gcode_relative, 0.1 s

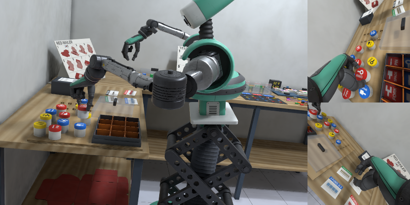R 417 -341 1044, 1 0 -100, 91 41 1, 16, tips 15 31 124, 24 62 125, 6 62 125, -10 40 66, -22 39 59. L 502 196 915, 1 -1 -100, -80 60 -1, 25, tips 15 -19 125, 15 -73 126, 6 -44 66, -10 -40 59, -21 -39 53. Camera 169 1317 1298, 5 -96 -28, -99 -9 13

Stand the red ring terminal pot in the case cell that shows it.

T1 G91 G1 X0.0 Y0.0 Z0.0 A0.0 B0.0 C0.0 S16.2
T2 G91 G1 X-14.9 Y9.1 Z1.7 A0.0 B0.0 C0.0 S9.9
